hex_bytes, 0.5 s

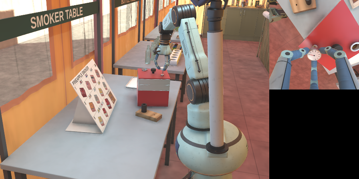R 194 529 1729, 0 100 -1, -27 1 96, 34, tips 0 -24 146, 21 13 146, -23 13 146. Base. Camera 785, 1 37 93, 100 -2 0

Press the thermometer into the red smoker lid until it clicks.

807809842800800800DD78008008007EA7FE7F88127F87F3800800800
